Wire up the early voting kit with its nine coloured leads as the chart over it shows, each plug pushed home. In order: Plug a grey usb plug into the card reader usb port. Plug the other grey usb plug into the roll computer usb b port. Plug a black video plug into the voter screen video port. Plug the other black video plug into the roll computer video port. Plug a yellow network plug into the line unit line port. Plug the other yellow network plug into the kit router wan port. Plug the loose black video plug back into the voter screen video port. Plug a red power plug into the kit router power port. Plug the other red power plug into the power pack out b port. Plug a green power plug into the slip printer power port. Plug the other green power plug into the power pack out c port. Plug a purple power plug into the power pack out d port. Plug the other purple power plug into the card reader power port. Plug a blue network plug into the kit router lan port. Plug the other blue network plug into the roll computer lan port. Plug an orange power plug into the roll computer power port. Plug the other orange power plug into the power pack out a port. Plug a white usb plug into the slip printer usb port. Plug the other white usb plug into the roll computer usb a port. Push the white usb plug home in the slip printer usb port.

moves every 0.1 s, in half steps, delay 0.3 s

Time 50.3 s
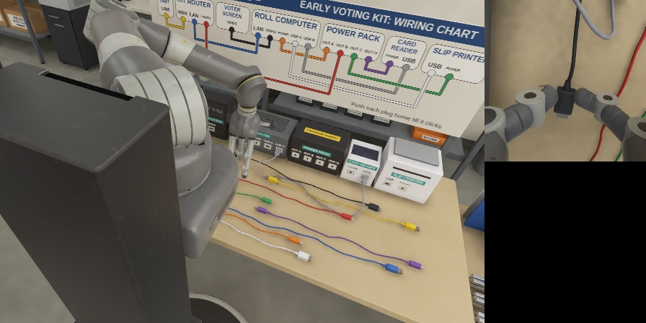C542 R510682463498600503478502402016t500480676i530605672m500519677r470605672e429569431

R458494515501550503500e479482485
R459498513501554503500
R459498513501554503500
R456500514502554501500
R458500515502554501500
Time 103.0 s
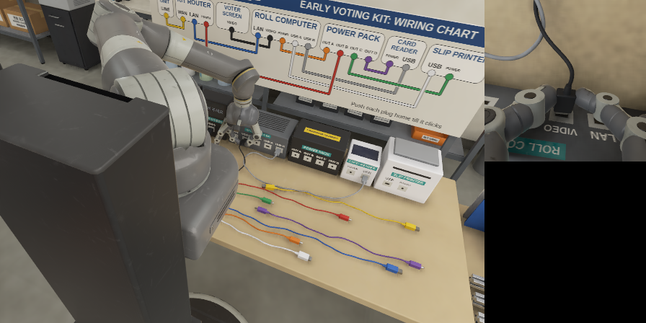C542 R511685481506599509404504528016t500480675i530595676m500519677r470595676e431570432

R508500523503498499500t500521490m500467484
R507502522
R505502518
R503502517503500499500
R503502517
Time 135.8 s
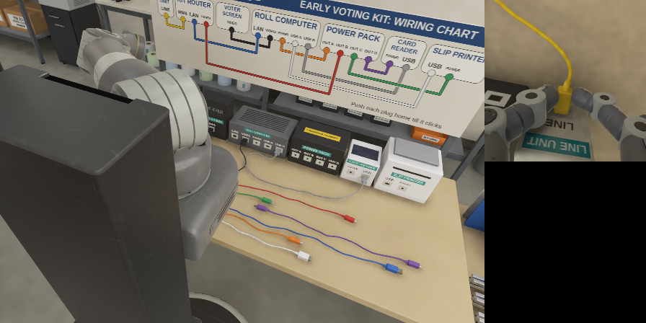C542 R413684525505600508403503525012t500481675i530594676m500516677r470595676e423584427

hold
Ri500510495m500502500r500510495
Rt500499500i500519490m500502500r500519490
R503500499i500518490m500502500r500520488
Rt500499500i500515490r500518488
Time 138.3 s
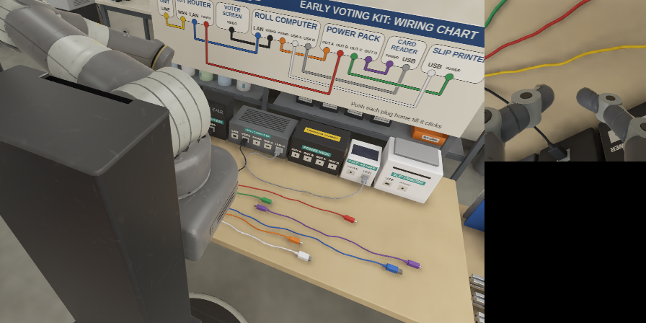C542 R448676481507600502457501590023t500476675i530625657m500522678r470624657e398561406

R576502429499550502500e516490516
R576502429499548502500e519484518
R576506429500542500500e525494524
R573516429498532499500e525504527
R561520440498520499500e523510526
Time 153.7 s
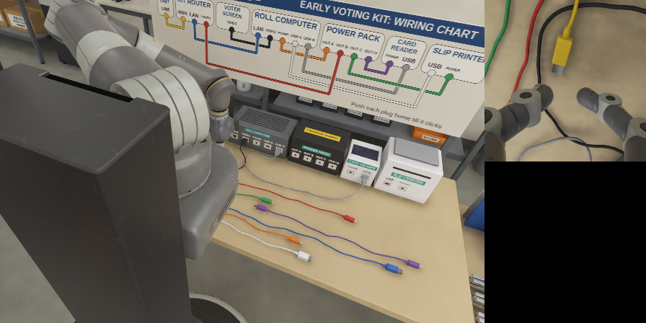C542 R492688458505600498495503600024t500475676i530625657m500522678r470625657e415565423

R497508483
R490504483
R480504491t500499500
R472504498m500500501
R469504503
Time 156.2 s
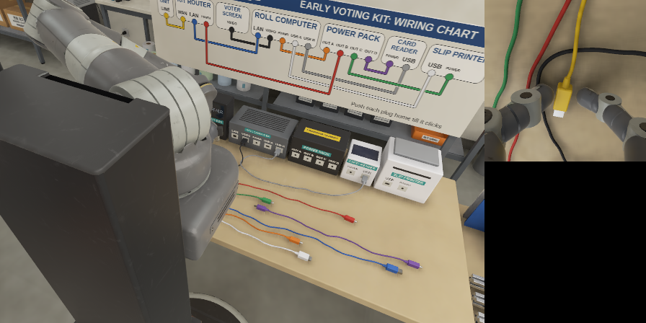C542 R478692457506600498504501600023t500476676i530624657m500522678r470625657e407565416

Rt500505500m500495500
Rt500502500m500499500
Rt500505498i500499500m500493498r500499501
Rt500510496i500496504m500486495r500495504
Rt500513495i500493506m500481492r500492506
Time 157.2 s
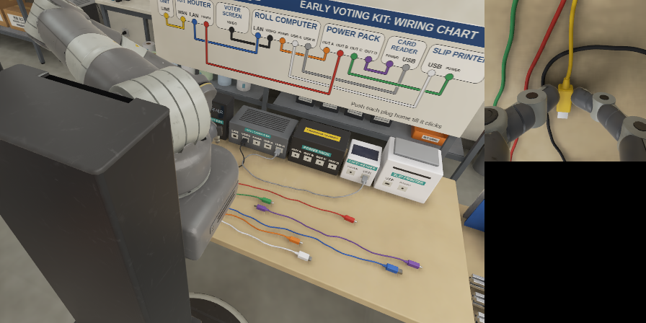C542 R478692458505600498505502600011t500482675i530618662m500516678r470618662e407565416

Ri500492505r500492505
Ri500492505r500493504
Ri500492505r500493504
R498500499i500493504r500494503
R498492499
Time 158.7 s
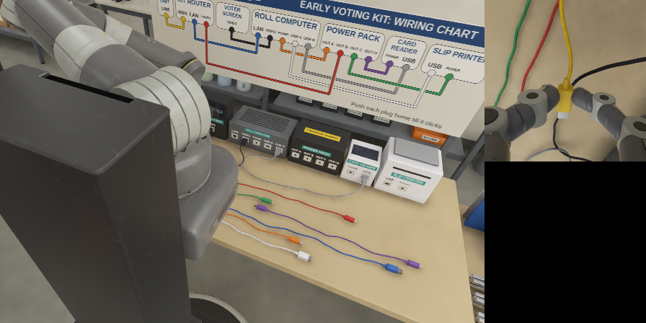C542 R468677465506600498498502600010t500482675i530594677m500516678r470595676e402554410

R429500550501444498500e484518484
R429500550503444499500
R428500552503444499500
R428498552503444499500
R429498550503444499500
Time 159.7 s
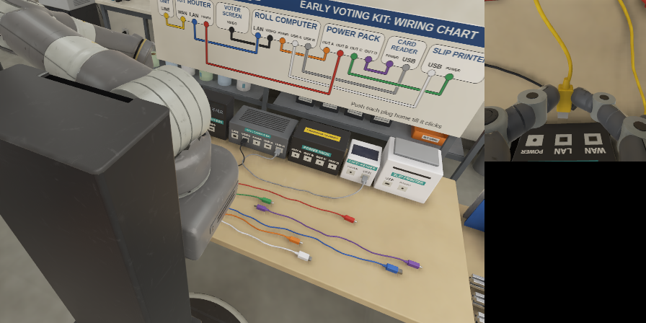C542 R428675493507600507412503547010t500482675i530595677m500516678r470595676e396563404

R521530546
R520520538
R515510527
R509504516
hold
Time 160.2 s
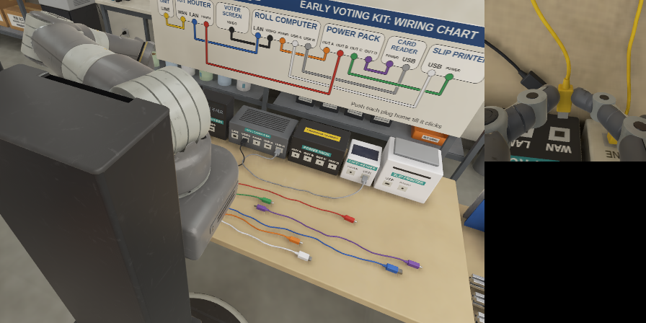C542 R426683507506599508406503533010t500482675i530595677m500516678r470595676e405573414

R502498501502500501500
R500498500
hold
R500500500
R502500501
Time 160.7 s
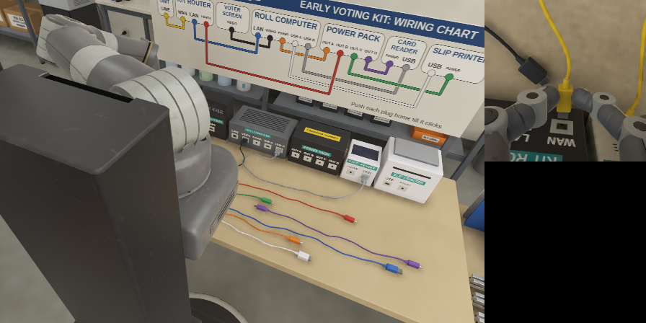C542 R428684511505599509406502533010t500482675i530595677m500516678r470595676e408575417

R502500504
R503500507
R505500511
R506502512
R505502511
R503500509
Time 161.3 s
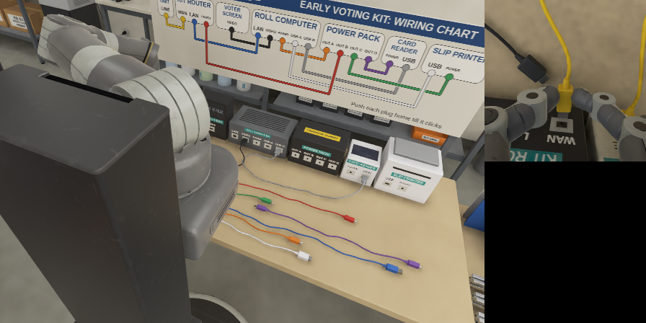C542 R429684512505599509406502533010t500482675i530595677m500516678r470595676e409575417

R504500508
R504500508
R503500507
hold
R502500504502500501500
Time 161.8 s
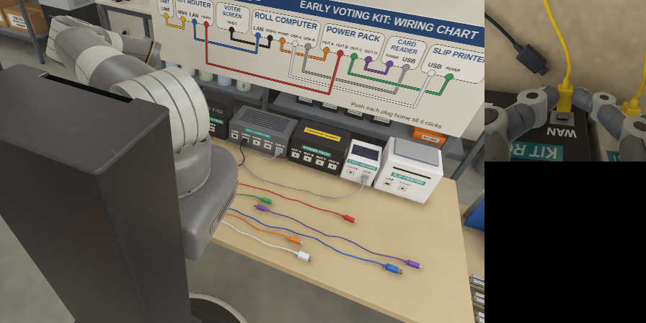C542 R430685515505599509406502533010t500482675i530595677m500516678r470595676e412576420

hold
hold
R501498506
R503500507500500500500t500517493i500502499m500474488r500502500
R505500511500498500500t500522490i500501499m500468483r500501500
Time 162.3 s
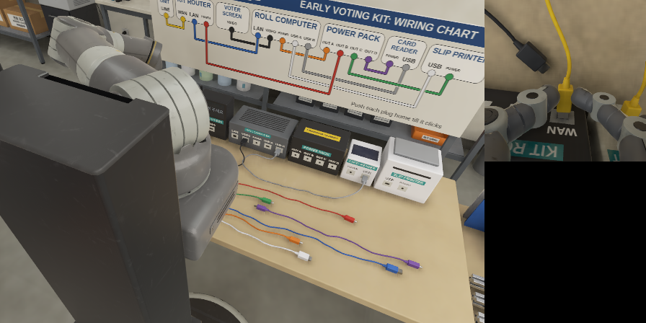C542 R430685516505599509405501532010t500482675i530595677m500516678r470595676e412576420

R504500515m500467483
R505500518502498501500
R506500519502498501500t500522490i500499500
R505500521501498498500
R506500523
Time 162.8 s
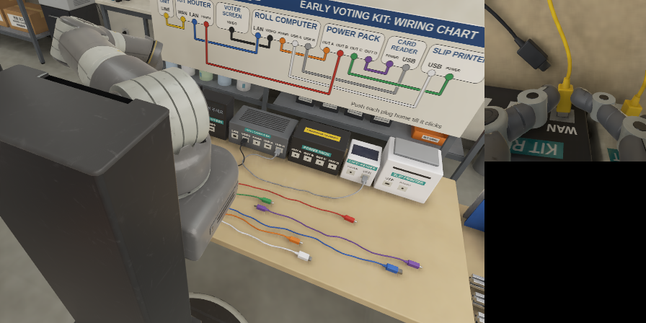C542 R430685516505600509405502530010t500482675i530595676m500515677r470595676e414577421

R506502523502502501500
R506502523502502501500
hold
R502500521
hold
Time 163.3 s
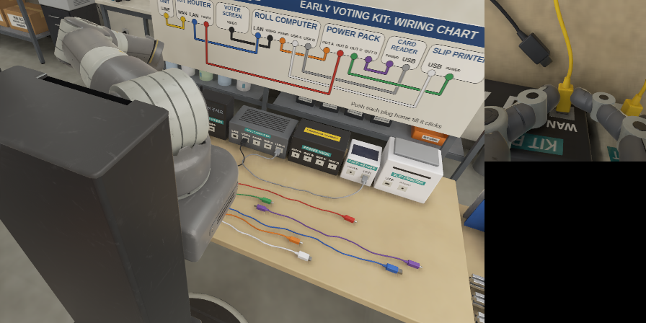C542 R431685517504600509403502526009t500482675i530594676m500515677r470595676e415577422

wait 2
R502502518
R500502514
R498502511
R496504509
R495504507
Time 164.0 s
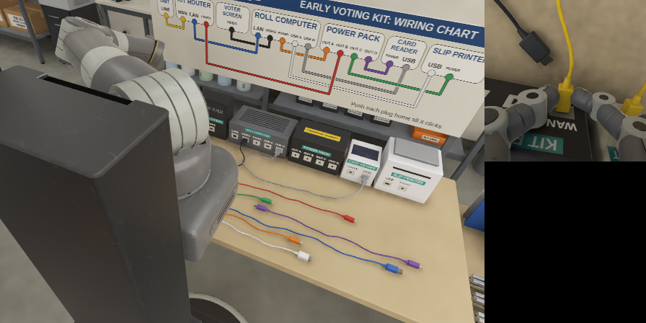C542 R431685518504600509403502524010t500482675i530594676m500515677r470595676e415577422

R496504509
R496504512
R498504513
R500504517
R501504520
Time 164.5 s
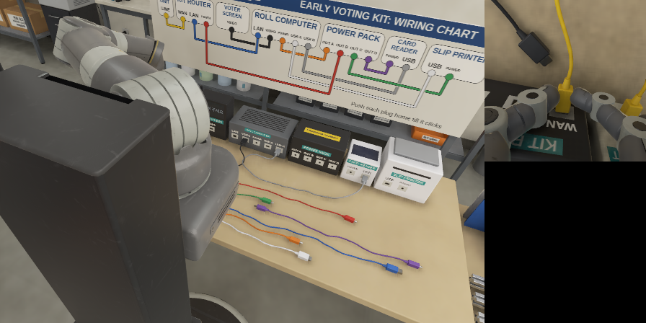C542 R431685518504599509403502525009t500482675i530594676m500515677r470595676e414577422

R501504523
R500504524
R500504524
hold
hold
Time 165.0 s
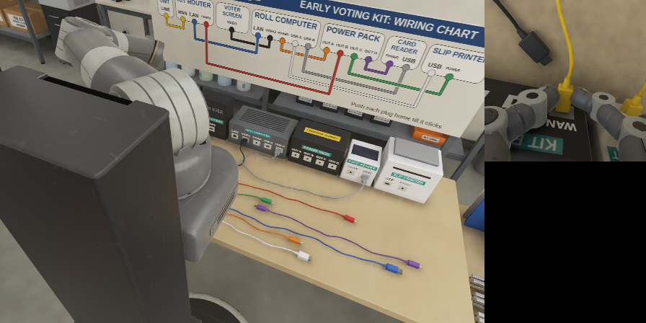C542 R431685518504600509403502524009t500482675i530594676m500515677r470594676e415577422

R500504522
R498504520
R496502517
R494502513
R493502510
R492500509
hold
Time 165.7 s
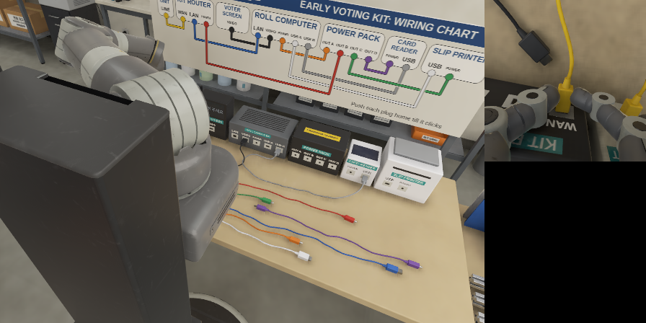C542 R431685518504599509403502524009t500482675i530594676m500515677r470594676e415577422

R495500511
R497500515
R497500518
R498500520
R499500523
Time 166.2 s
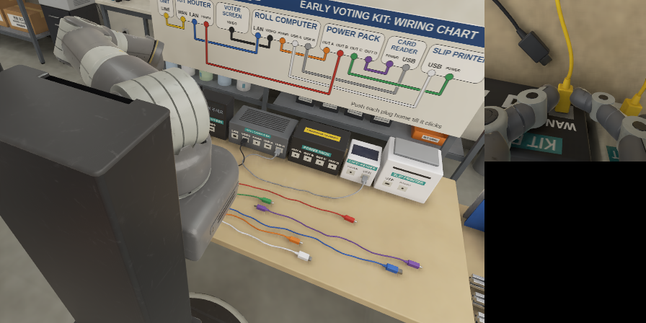C542 R431685518504599509403502525010t500482676i530594676m500515677r470594677e415577422

R497502525
R499502526
hold
hold
R498500513502504501500
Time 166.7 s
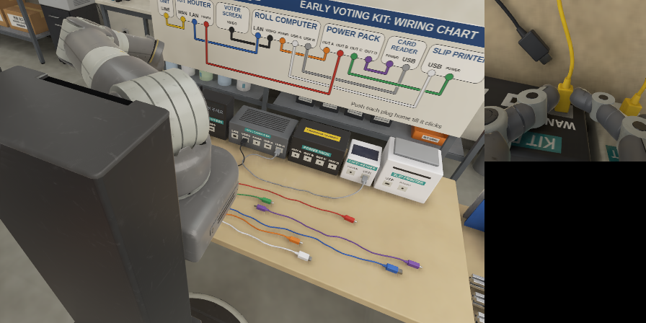C542 R431685518504600509403502523010t500482676i530594676m500515677r470593677e416577423

R498500503500500500500r500502499
R499500502t500516493i500508497m500477489r500506497
Rt500503498i500517491m500494497r500521489
Rt500495500i500522487m500506500r500521488
Rt500494500i500520486m500507501r500525483
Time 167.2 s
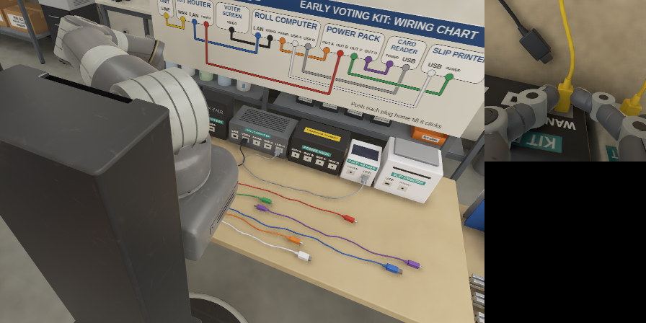C542 R431685518504599509402502522010t500482676i530596676m500515677r470595676e415576422

Rt500494500i500515489m500508501r500516486
Rt500495500i500510492m500505501r500514487
Rm500501500r500510490
R500500500r500508492
Rt500499501r500506494
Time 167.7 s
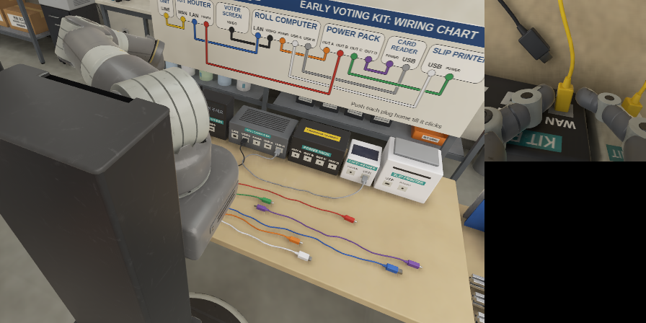C542 R431685518504599509403502523023t500476676i530621660m500522678r470621660e415577422

Rr500502498
Rt500500501r500500499
Rt500502500
Rr500502498
R499494497
R497486493
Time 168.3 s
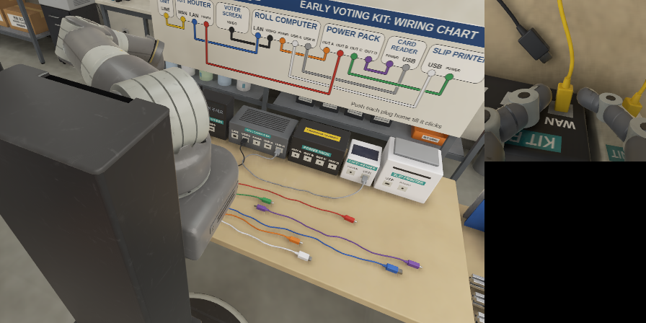C542 R431685518504599509403502523026t500474676i530625657m500523678r470622659e415577422

R493474485
R492466477503500499500t500505500m500496500e463474469
R498470467513502499500t500506500m500495500r500503497
R508484457524502497500
R519498455535504495500t500504499i500499501m500496499
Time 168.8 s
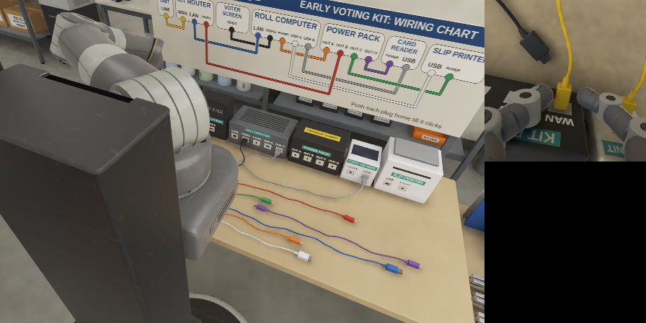C542 R430682517504599509403502523024t500475676i530625657m500523678r470622660e413574421

R527508458542504492500t500508497i500494505m500489496r500500499
R529512462539504493500t500500499i500500501m500499500r500505496
R525512471532504493500t500499500i500501499r500503497
R518508481521502495500r500503497e473536455
Rt500498501r500505496e487524476
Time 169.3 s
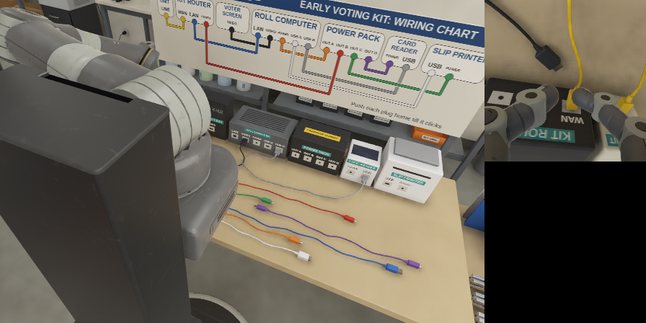C542 R433678507507594535403497525010t500482675i530624658m500516677r470620661e394569402

R501502498503500499500r500505496
Rr500505496
R500500500r500504496
R502504504
R506514509
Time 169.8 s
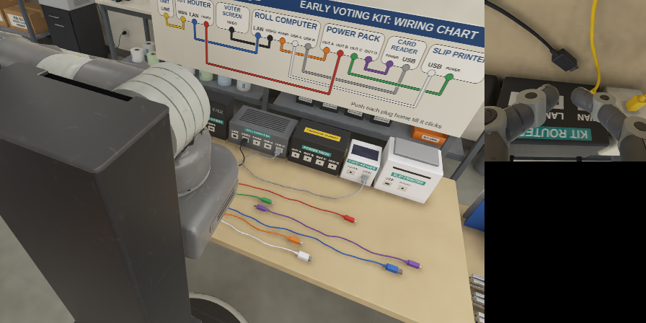C542 R437679503510586549404496526012t500481676i530624657m500516678r470621660e388574392

R510526517498500499500r500504496
R513534524r500503497
R510536521
R505534511
R499526494
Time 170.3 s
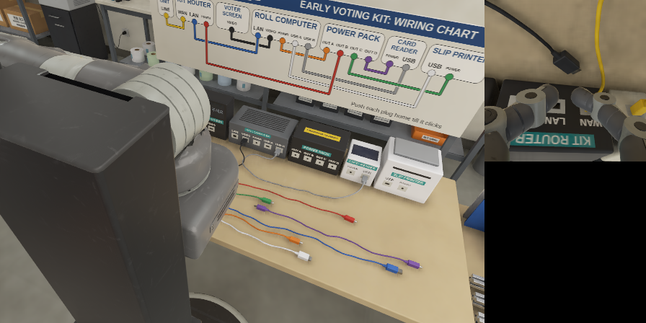C542 R438683505510587549404497526012t500481676i530624657m500516678r470621660e390576394

R493518483r500503497e491516484
R488510472e484508474
R485506463e482502470
R486494468m500502501r500503497
R493476483497498498500m500503502
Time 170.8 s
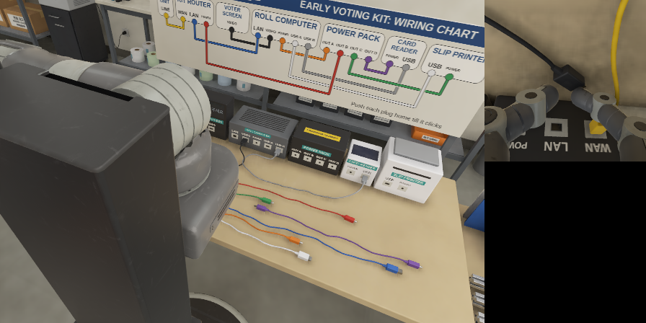C542 R439690506510586549404496527012t500481676i530624657m500516677r470620661e392582396

R498466496491488499500t500492500m500511501r500503497
R500468500484472501500m500509500r500506494
R502480501477458501500m500506500r500507494e525472544
R499488502471450500500t500497500e536482557
R496492502468446497500r500503497e541484557
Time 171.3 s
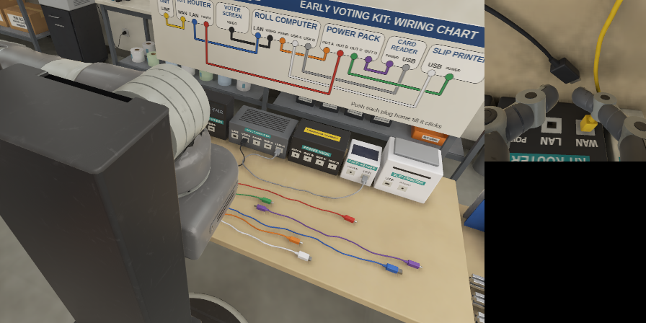C542 R436686500509588547403498523016t500480676i530624657m500519678r470618663e389577392

R496492502468444493500r500503497e540490552
R498494503469444488500e537504545
R496494502470446487500r500505496
R494494501476454489500
R497494501482466490500
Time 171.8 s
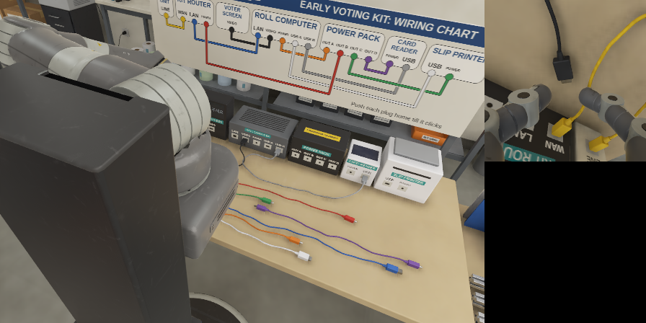C542 R435683500495597524403501476028t500473676i530624657m500525678r470621661e397572405

R498498499490480493500r500501499
R500498500497492498500
hold
R500500500500500500500
hold
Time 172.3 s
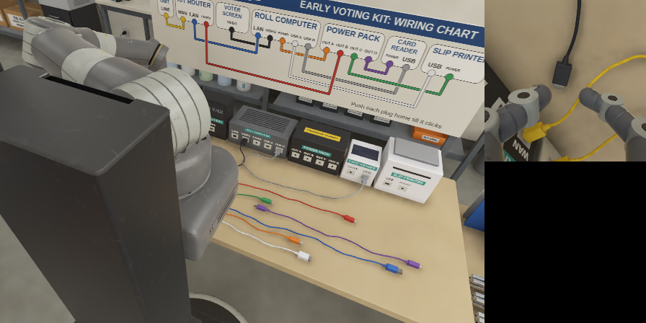C542 R434682500500600503419502441028t500473676i530624657m500525678r470625657e403574412

R501504498
R506512495500502500500
R508524491500504500500
R512532489502504501500
R511532491502504501500
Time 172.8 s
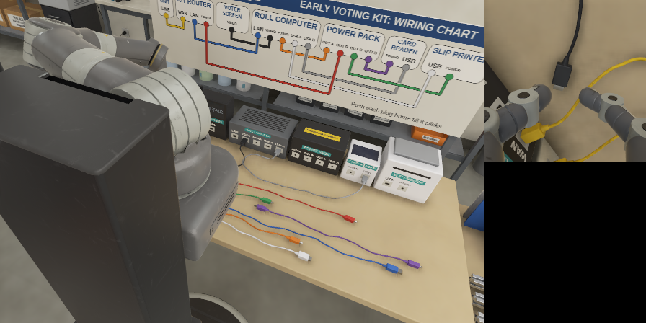C542 R434682500501600503420502440028t500473676i530624657m500525678r470625657e403575412

R506526495
R501520498e501520498
R500518500
R500514500
R500508500
